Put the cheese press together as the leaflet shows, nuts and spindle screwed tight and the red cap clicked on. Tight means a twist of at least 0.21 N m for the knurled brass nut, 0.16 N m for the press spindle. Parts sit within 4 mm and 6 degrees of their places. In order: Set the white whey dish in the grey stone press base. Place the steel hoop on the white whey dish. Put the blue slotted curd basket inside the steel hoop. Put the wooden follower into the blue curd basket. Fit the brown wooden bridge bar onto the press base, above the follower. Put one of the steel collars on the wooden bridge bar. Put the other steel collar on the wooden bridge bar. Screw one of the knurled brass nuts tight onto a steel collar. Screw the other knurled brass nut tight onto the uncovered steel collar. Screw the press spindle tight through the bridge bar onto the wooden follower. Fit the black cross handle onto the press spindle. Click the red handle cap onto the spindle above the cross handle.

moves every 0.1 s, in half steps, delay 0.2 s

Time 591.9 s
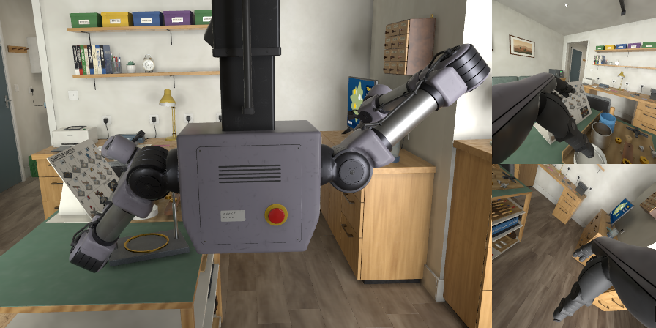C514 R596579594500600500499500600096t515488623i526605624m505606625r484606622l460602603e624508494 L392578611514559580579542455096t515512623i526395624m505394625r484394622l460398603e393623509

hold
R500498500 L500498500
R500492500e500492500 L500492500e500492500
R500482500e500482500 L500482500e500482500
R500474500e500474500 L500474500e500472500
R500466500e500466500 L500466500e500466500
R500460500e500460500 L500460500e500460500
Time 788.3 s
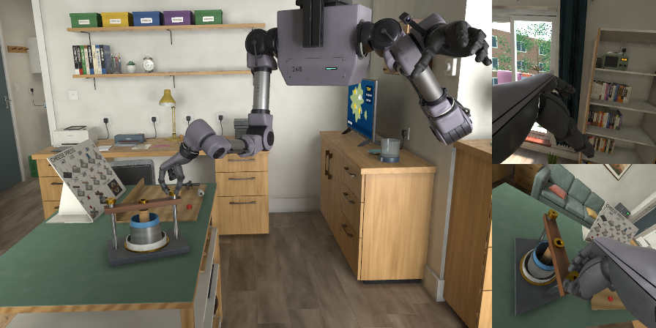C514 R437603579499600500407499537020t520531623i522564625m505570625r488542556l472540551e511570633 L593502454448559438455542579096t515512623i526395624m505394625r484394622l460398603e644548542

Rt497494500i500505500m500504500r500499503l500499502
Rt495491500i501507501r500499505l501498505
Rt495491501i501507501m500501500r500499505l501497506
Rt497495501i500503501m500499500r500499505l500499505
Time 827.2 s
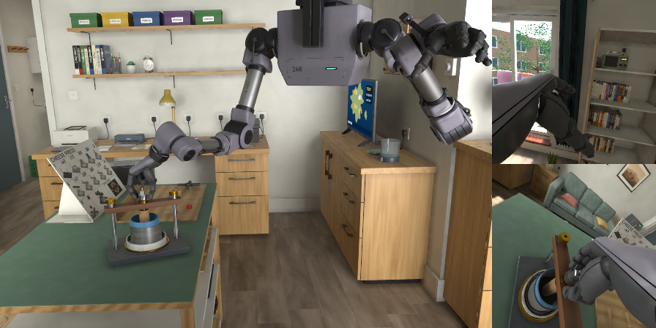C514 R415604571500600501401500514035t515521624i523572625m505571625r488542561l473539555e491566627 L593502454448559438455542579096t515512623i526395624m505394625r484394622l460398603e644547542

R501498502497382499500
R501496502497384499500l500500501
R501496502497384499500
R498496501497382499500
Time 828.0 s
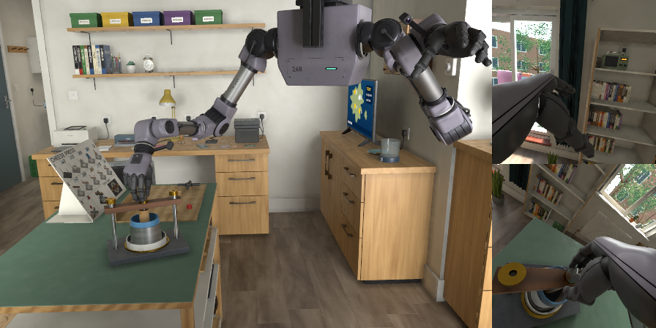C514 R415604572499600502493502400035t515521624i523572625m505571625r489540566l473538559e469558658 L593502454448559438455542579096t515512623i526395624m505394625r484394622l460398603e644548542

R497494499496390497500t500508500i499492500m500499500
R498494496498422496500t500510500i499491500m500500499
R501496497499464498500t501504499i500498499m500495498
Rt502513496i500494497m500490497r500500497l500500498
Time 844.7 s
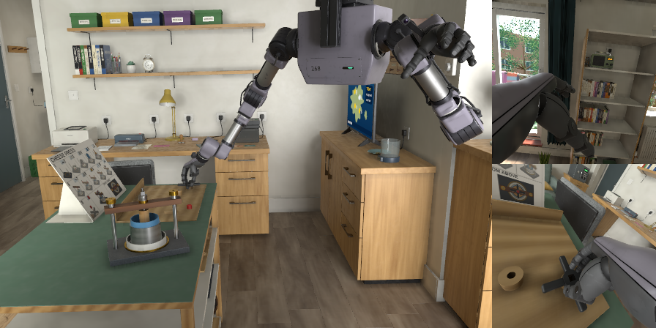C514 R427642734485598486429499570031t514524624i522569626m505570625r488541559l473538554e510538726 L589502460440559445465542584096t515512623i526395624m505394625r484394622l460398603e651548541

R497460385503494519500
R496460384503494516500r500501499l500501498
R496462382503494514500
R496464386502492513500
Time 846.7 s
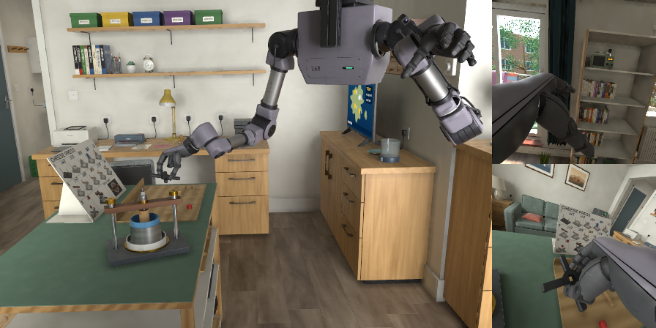C514 R422602625467592482417480551030t514524624i522569626m505570625r488543556l472540551e516568680 L589502460441559445465542584096t515512623i526395624m505394625r484394622l460398603e651548541

R492466384501492488500
R490466385500492487500
R492466384501490484500
R492472388502490481500
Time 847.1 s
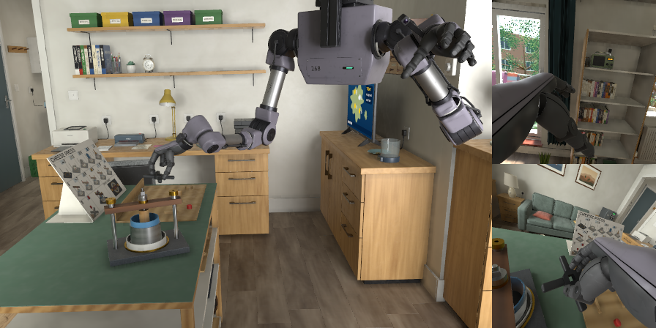C514 R421595601474595481413485546030t514524624i522569626m505570625r488543556l472540551e514568655 L589502460441559445465542584096t515512623i526395624m505394625r484394622l460398603e651548541

R493490408502492481500
R495510436501494484500
R498514468
R499506489
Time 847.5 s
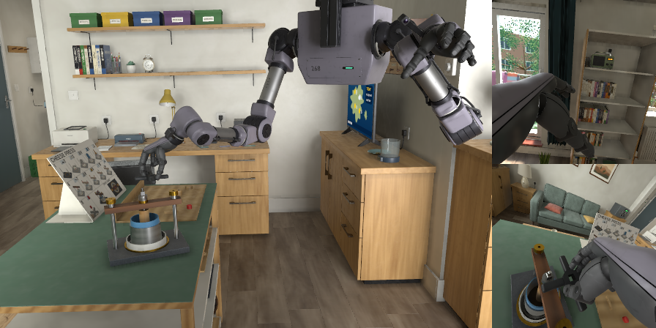C514 R420590579487597481409495541030t514524624i522569626m505570625r488543556l472540551e508561633 L589502460440559445465542584096t515512623i526395624m505394625r484394622l460398603e651548541

hold
hold
hold
hold
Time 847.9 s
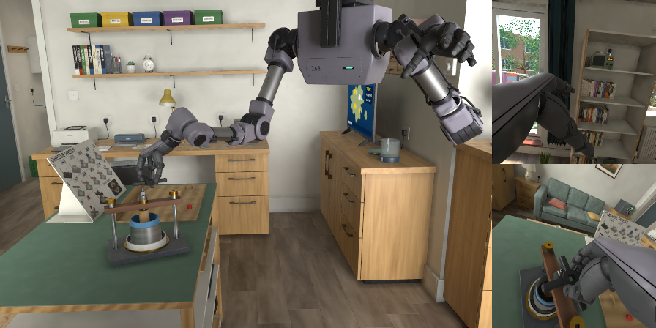C514 R420592575491598481408499539030t514524624i522569626m505570625r488543556l472540551e507559630 L589502460440559445465542584096t515512623i526395624m505394625r484394622l460398603e651548541

R498500501
hold
R498500501
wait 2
R485506492500498500500
R471510485498496501500
R468514485
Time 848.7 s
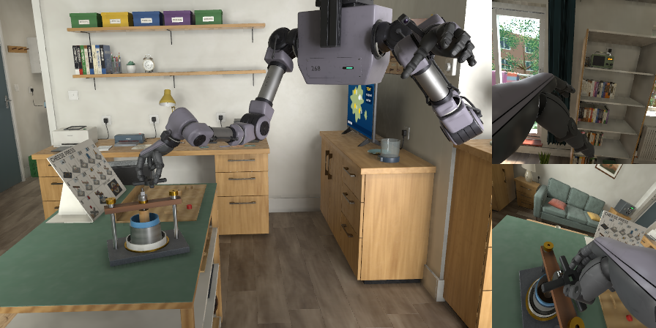C514 R419592575490598481408499539030t514524624i522569626m505570625r488543556l472540551e507559630 L589502460440559445465542584096t515512623i526395624m505394625r484394622l460398603e651548541

R477518489499498503500
R488522493
R496522497
R500516500
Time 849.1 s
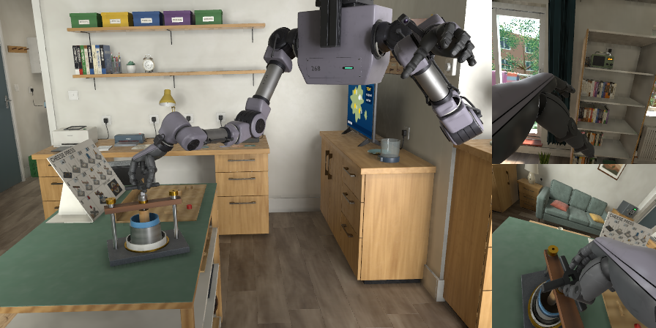C514 R414595572490597480407498537030t514524624i522569626m505570625r488543556l472540551e503556628 L589502460440559445465542584096t515512623i526395624m505394625r484394622l460398603e651548541

R500514500
hold
R503514501
hold
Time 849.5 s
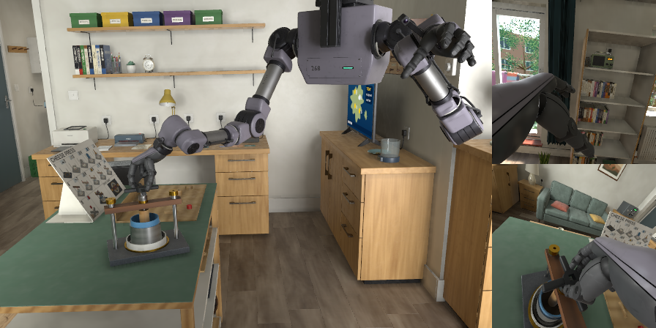C514 R413597572489597479407498537030t514524624i522569626m505570625r488543556l472540551e503556627 L589502460440559445465542584096t515512623i526395624m505394625r484394622l460398603e651548541

hold
R503510501502494499500
R502506499504490500500
R502506499504498500500
R504506498503510501500
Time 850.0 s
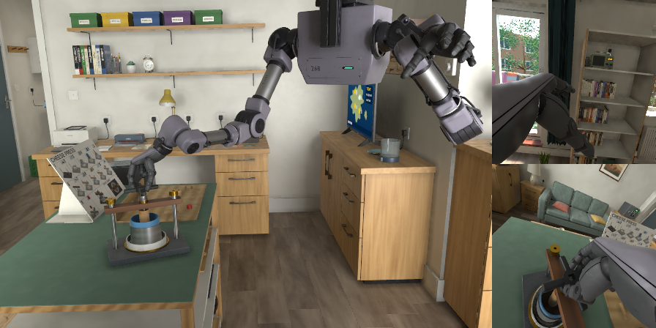C514 R413597572490597480406498535030t515524624i522569626m505570625r488543556l472540551e503556628 L589502460440559445465542584096t515512623i526395624m505394625r484394622l460398603e651548541

R504508498500518500500
R504508500500518500500
R504508500500504500500
R504510500500490500500
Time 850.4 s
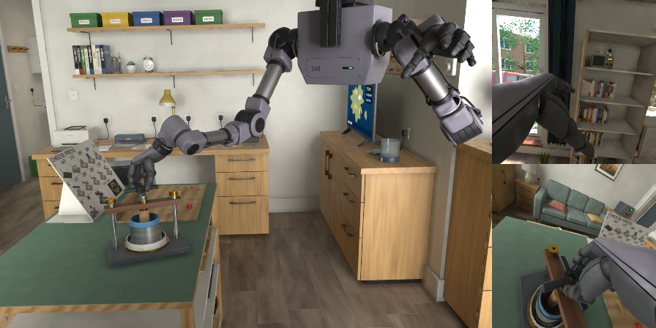C514 R413597572488598481409497542030t514524624i522569626m505570625r488543556l472540551e502555625 L589502460440559445465542584096t515512623i526395624m505394625r484394622l460398603e651548541

R504510503500482500500
R504510503502484499500
R504510503502496499500
R504512503500510500500
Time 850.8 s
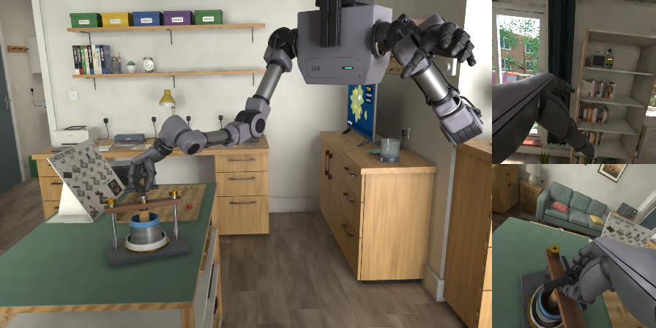C514 R413597572489597480406496535030t515524624i522569626m505570625r488543556l472540551e503556627 L589502460440559445465542584096t515512623i526395624m505394625r484394622l460398603e651548541

R504512503500518500500
R501512502502518499500
R503512501502504499500
R503512501502492499500
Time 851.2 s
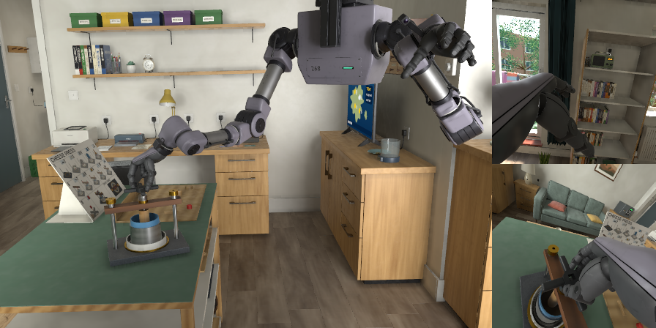C514 R413597572488597481409496541030t515524624i522569626m505570625r488543556l472540551e503556626 L589502460440559445465542584096t515512623i526395624m505394625r484394622l460398603e651548541

R503514501500490500500
hold
hold
R503500501501500497500
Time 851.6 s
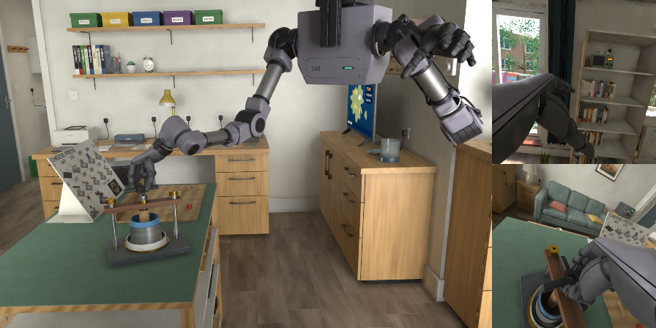C514 R413597572488597481408496539030t514524624i522569626m505569625r488543556l472540551e503556626 L589502460440559446465542584096t515512623i526395624m505394625r484394622l460398603e651548541

R504488503
R506480504
R510474506
R525480515500498500500
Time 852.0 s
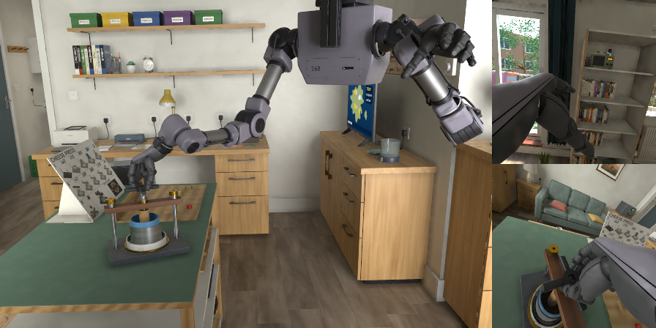C514 R414595572489598481408497538030t515524624i522569626m505570625r488543556l472540551e503556626 L589502460440559445465542584096t515512623i526395624m505394625r484394622l460398603e651548541

R537488522
R531498518
hold
hold
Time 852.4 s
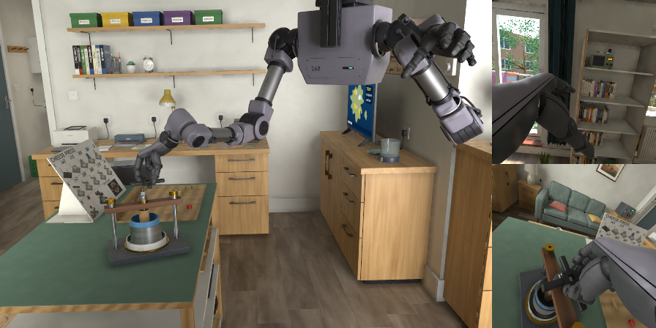C514 R419592575489598481407497538030t515524624i522569626m505570625r488543556l472540551e506559630 L589502460440559446465542584096t515512623i526395624m505394625r484394622l460398603e651548541

hold
R484504490498498501500
R470510484496498502500
R467514483496498502500
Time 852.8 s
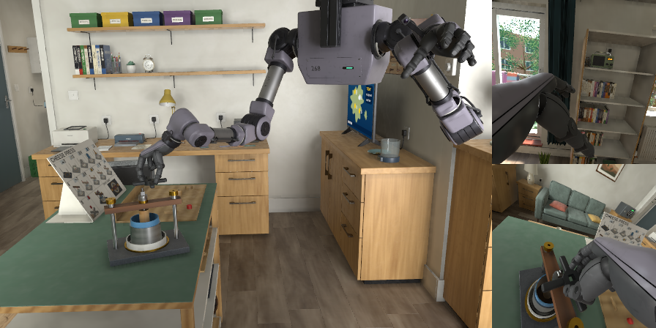C514 R420592575489598481407497538030t515524624i522569626m505570625r488543556l472540551e507560631 L589502460440559445465542584096t515512623i526395624m505394625r484394622l460398603e651548541

R476518487
R488520493
R495520498498500501500
R500516500
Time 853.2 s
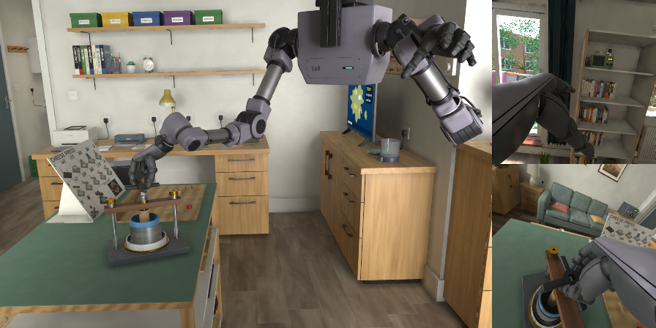C514 R414595572489597479407497536030t515524624i522569626m505570625r488543556l472540551e503557628 L589502460440559445465542584096t515512623i526395624m505394625r484394622l460398603e651548541

R500512500
R500512500
R501512502
hold
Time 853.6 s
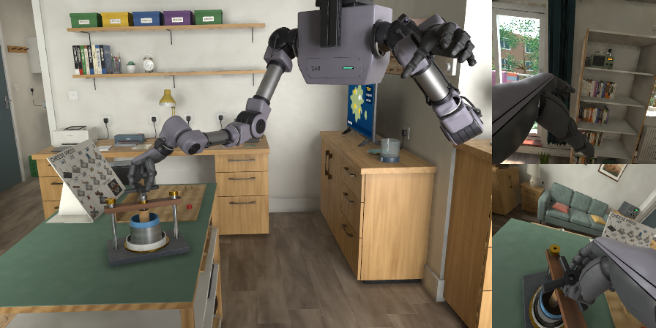C514 R413597572488597478407497536030t514523624i522569626m505569625r488543556l472540551e503557628 L589502460440559445465542584096t515512623i526395624m505394625r484394622l460398603e651548541

hold
R500508500502494499500
R498504501503492501500
R500504500503500501500
R500506500501512502500
R502506499500518500500
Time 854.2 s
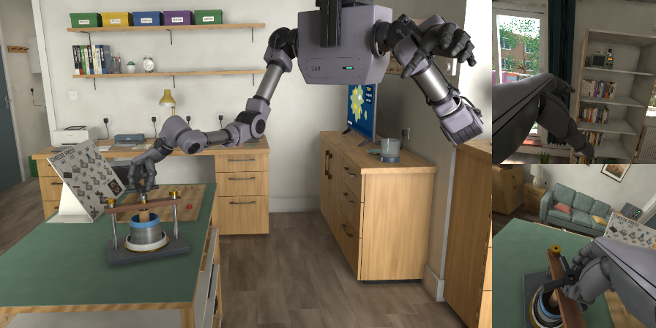C514 R413597572489597478406497533030t515523624i522569626m505569625r488543556l472540551e503557628 L589502460440559445465542584096t515512623i526395624m505394625r484394622l460398603e651548541

R502506499500516500500
R500506500500504500500
R501508502500490500500
R501508502500482500500
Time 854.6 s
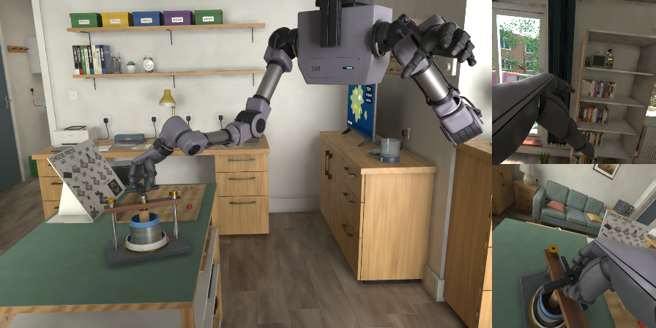C514 R413597572487597479409497542030t514523624i522569626m505569625r488543556l472540551e503556626 L589502460440559445465542584096t515512623i526395624m505394625r484394622l460398603e651548541

R501508502500484500500
R499508503501496502500
R499504503501510502500
R498500501500518500500
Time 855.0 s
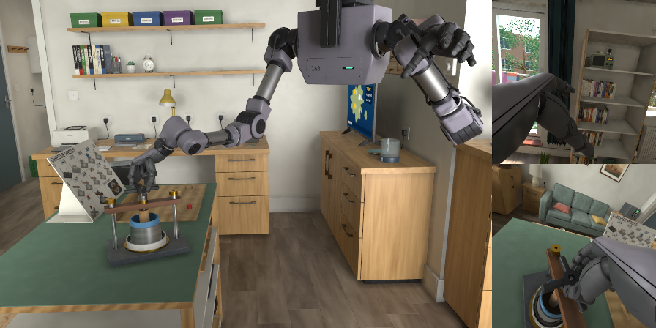C514 R414598572489597478406497534030t514523624i522569626m505569625r488543556l472540551e503557629 L589502460440559446465542584096t515512623i526395624m505394625r484394622l460398603e651548541

R498500501500518500500
R498500501500504500500
R498500501501492502500
R498500501501490502500
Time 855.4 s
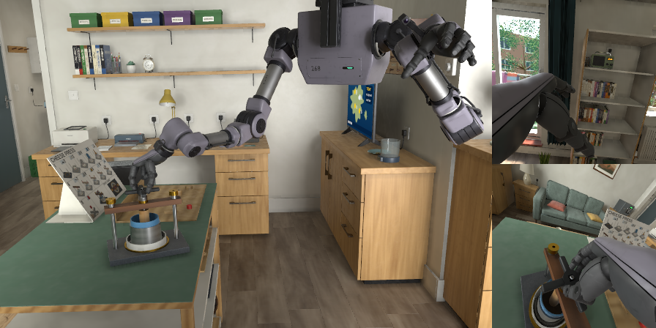C514 R414598572487597479409497542030t514523624i522568626m505569625r488543556l472540551e503556627 L589502460440559445465542584096t515512623i526395624m505394625r484394622l460398603e651548541

hold
R498500501
hold
R498502501
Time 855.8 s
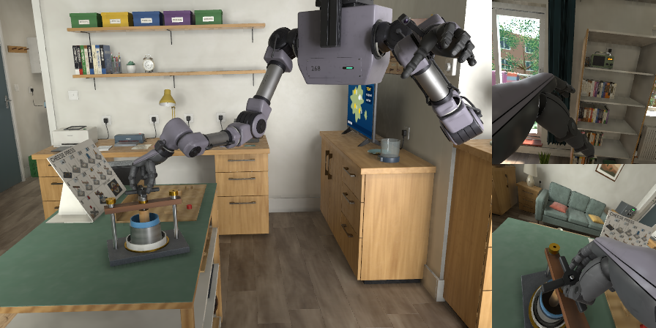C514 R414598572487597479408496538030t514523624i522568626m505569625r488543556l472540551e504557628 L589502460440559445465542584096t515512623i526395624m505394625r484394622l460398603e651548541

R498510501
R498516501500502500500
R498512501
hold
hold
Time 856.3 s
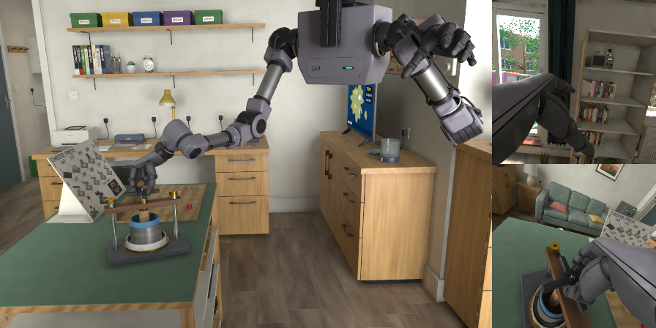C514 R414600572487597479408496539030t514523624i522568626m505569625r488543556l472540551e504557628 L589502460440559445465542584096t515512623i526395624m505394625r484394622l460398603e651548541

R498504501502500499500t504527492i499487496m500489496
Rt501509498i500495499m500496499
R498504501500500500500t500499500i500501500m500501500
hold
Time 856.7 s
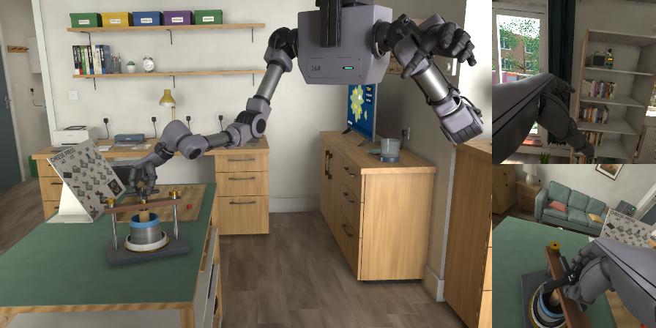C514 R414600572488597479408497539031t514523624i522569626m505569625r488543556l472540551e503556627 L589502460440559445465542584096t515512623i526395624m505394625r484394622l460398603e651548541

Rt500501500i500501500m500501500
Rt500501500i500501500m500501500
Rt500499500i500503500m500503500
Rt501496500i501508500m500507500r500499503l500499502
Rt501495500i501508500m500507500r500499505l500499504
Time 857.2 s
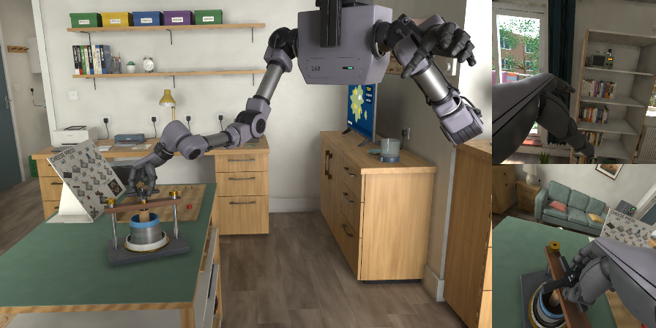C514 R413601572488597479408497539036t514519624i523570626m505571625r488543556l472540551e503556627 L589502460440559445465542584096t515512623i526395624m505394625r484394622l460398603e651548541

Rt501497500i500504500m500504500r500499505l500499504
Rm500501500r500499506l500499505
Rt500501500m500499500r500499505l500499505
Rr500499504
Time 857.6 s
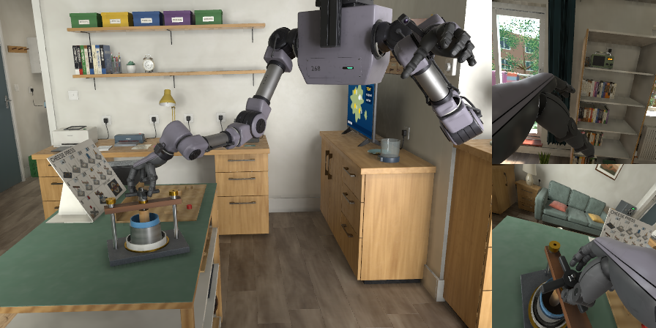C514 R413601572488597479408497539048t515515624i523578626m505578625r488541561l473538555e503556627 L589502460440559445465542584096t515512623i526395624m505394625r484394622l460398603e651548541

hold
hold
R502470499500500504500
R503446505498502510500t500501500i500498500m500498500
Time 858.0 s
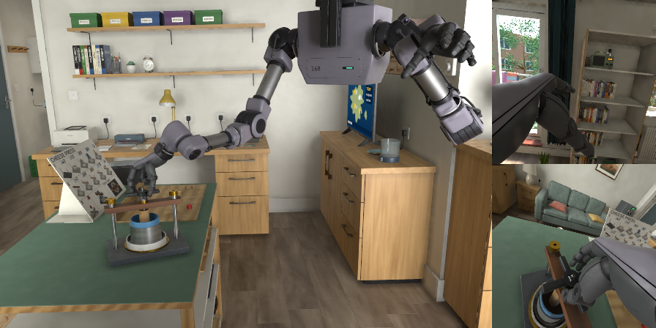C514 R413601572488597479408497539046t515516624i523578626m505577625r489540566l473538559e503556627 L589502460440559445465542584096t515512623i526395624m505394625r484394622l460398603e651548541

R513452536496504515500t500505500i499494500m500495500
R525482574495504518500
R533512600495504518500t500504500i500496500m500496500
R531530605496504515500i500497500m500499500
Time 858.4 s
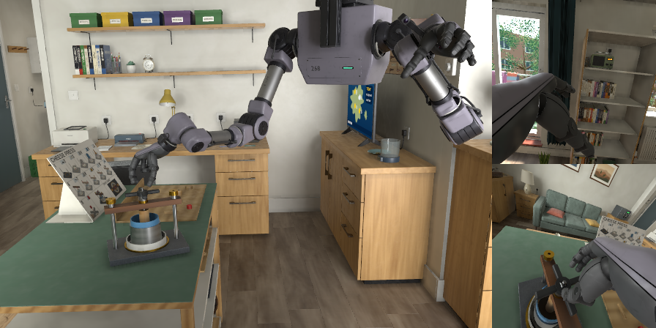C514 R416592579478595477410489541038t515520624i523573626m505573625r489540566l473538559e508562635 L589502460440559446465542584096t515512623i526395624m505394625r484394622l460398603e651548541

R530542608496504511500t501511498i499493498m500494498r500500498l500500499
R530546608497504508500t500501500i500500499m500499500r500500501l500500501
R530548608498504505500i500502500r500500501l500500501
R531550603500504504500
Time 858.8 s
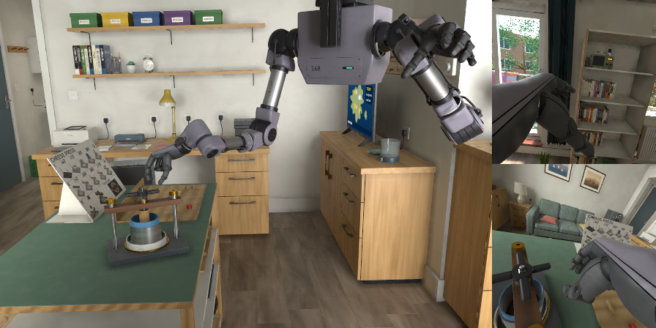C514 R421598597470592475412483544026t516526623i522567625m505569624r489540565l473538559e515568652 L589502460440559446465542584096t515512623i526395624m505394625r484394622l460398603e651547541

R529550604501504502500
R529550604502504499500
R528550602501504497500
R531552603500504496500
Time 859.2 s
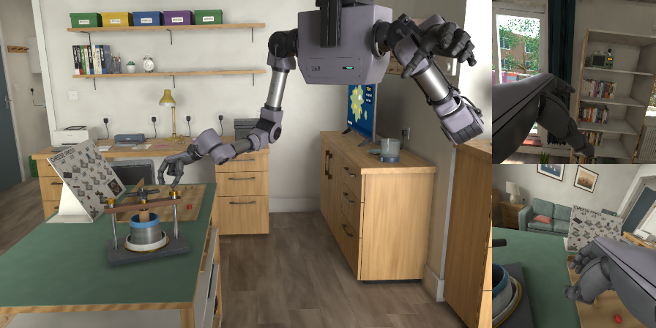C514 R426608619467591476413481546033t515523624i523571625m505571625r489540566l473538560e521570674 L589502460440559446465542584096t515512623i526395624m505394625r484394622l460398603e651547541

R529550600502502495500
R528552602503502492500
R526552603504502489500
R524552599502502486500
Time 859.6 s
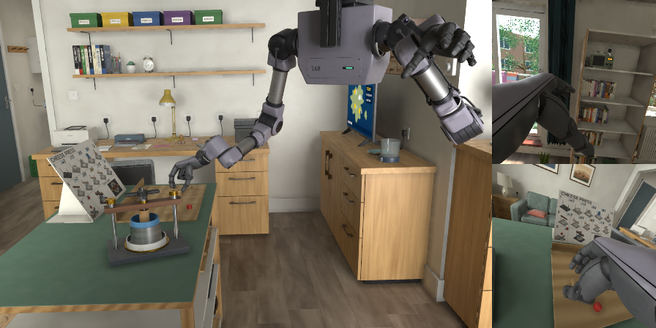C514 R432618640469593478414483548033t515523624i523571625m505571625r489540566l473538560e525565694 L589502460440559446465542584096t515512623i526395624m505394625r484394622l460398603e651547541

R524554599504502480500
R521556592505502478500
R513556567504502480500
R504552536503500483500
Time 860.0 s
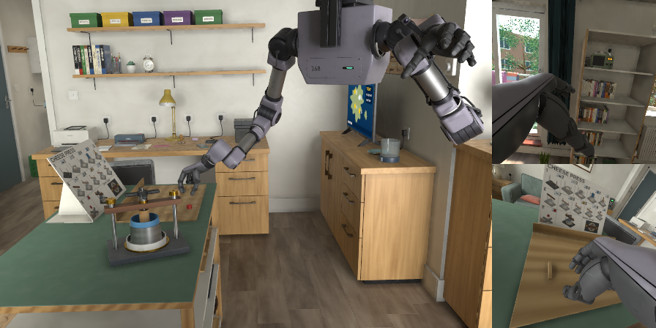C514 R438630660480596480413492549033t515522624i523571625m505571625r489540566l473538560e524557710 L589502460440559446465542584096t515512623i526395624m505394625r484394622l460398603e651547541

R499534512503500487500
R499514503
hold
hold
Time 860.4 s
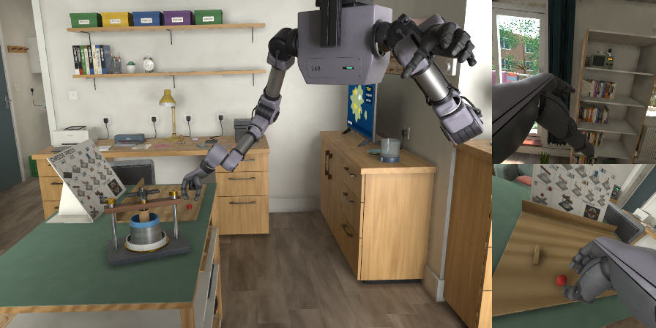C514 R439639667490598482413500549033t515522624i523571625m505571625r489540566l473538560e522556712 L589502460440559445465542584096t515512623i526395624m505394625r484394622l460398603e651548541

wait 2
R496514491
R492526484t500501500i500499500m500499500
R491534482t500505500i500496500m500495500
R492530488t500508500i499492500m500492500
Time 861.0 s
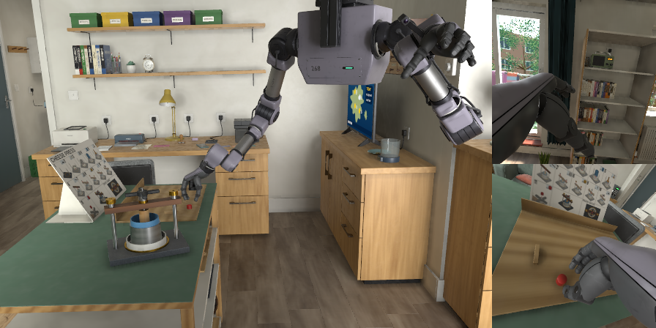C514 R438641667490598482413500549033t515523624i523571625m505571625r489540566l473538560e522558708 L589502460440559445465542584096t515512623i526395624m505394625r484394622l460398603e651548541

R495520494t500510500i499490500m500490500
Rt500506500i499495500m500499500
Rt501509497i500497498m500496498r500500499l500500499
Rt502521492i499491496m500491495r500500497l500500497
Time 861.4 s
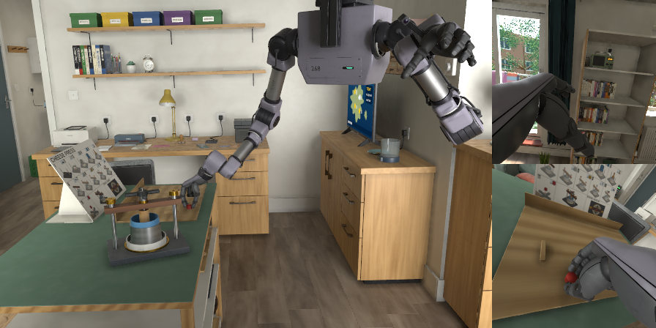C514 R437645664490598482413500549018t515530624i522563625m505563625r489540566l473538560e522560704 L589502460440559445465542584096t515512623i526395624m505394625r484394622l460398603e651548541

Rt502522491i499489496m500488495
Rt502519493r500500497l500500497
Rt502520493i499488496m500488495r500500497
Rt502520492r500500497l500500498
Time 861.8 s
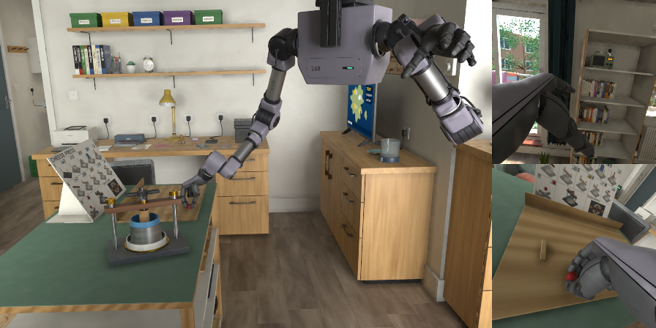C514 R437646664490598482413500549013t515534623i522562625m505562625r489540564l473538557e522560704 L589502460440559445465542584096t515512623i526395624m505394625r484394622l460398603e651548541

R499496498499500503500t502522491m500488495r500500497l500500498
R500476491499500507500i499488496r500501497l500500498
R497454477499498512500t503523491m500487494r500501497l500501498
R491438449496496520500i499487496l500501498
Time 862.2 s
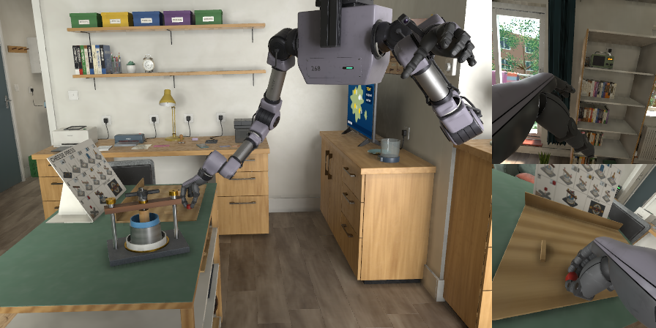C514 R437645664489598482413500549013t515533623i522562624m505562625r489540560l473538555e522560704 L589502460440559445465542584096t515512623i526395624m505394625r484394622l460398603e651548541

R482436422497494526500t504527489i499486495m500485493r500501498l500501498
R481436407496494524500t504529487i499484494m500484492
R478436401497494521500r500501499l500501499
R477436402496494515500r500501499
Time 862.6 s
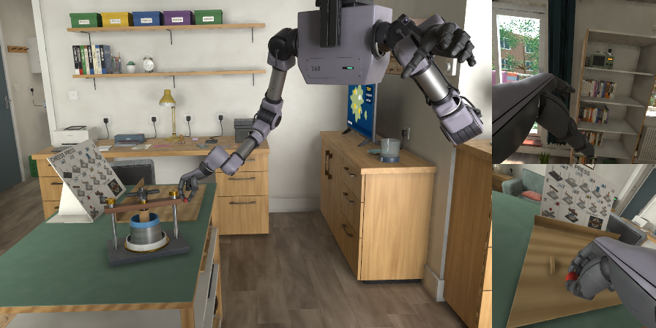C514 R435634655478595480412489547013t515533623i522562625m505562625r488541557l473539552e524561703 L589502460440559445465542584096t515512623i526395624m505394625r484394622l460398603e651548541

R477438402498492510500l500501499
R477438402499492507500
R477438402500492504500
R475440403501492502500
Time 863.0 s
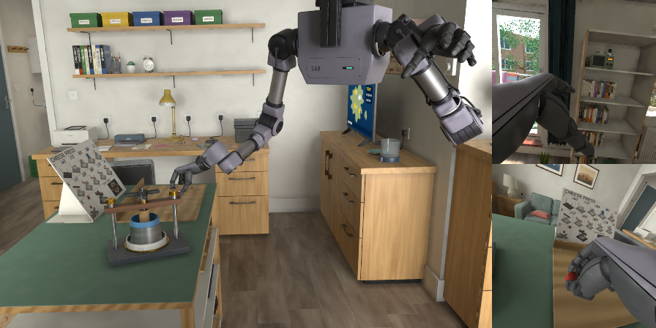C514 R430621635468592477412480543013t515534623i522562625m505562625r488543555l472540551e525566692 L589502460440559445465542584096t515512623i526395624m505394625r484394622l460398603e651548541

R474438401502492499500
R474438401503492496500
R474438401504492494500
R473438400505492491500
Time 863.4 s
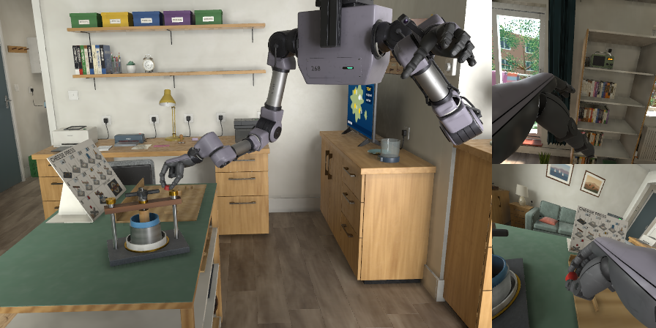C514 R425608615468592476410478538013t515534623i522562625m505562625r488543555l472540551e521570675 L589502460440559445465542584096t515512623i526395624m505394625r484394622l460398603e651548541

R473440400506492486500
R474444401508490480500
R472448402509490478500
R474472419511492477500
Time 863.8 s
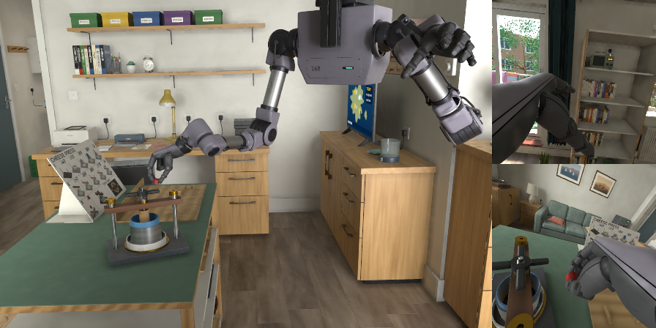C514 R420596594475594478407483532013t515534623i522562625m505562625r488543555l472540551e514568653 L589502460440559445465542584096t515512623i526395624m505394625r484394622l460398603e651548541

R483496442510494480500
R492508475505496488500
R498504492
hold
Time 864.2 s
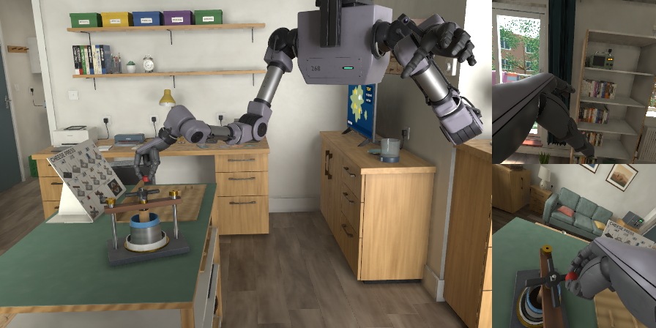C514 R416590578492598483403496526013t515534623i522562625m505562625r488543555l472540550e504560634 L589502460440559445465542584096t515512623i526395624m505394625r484394622l460398603e651548541

R500500500500500500500
R498502496
R495506480502500499500
R490512465504500498500
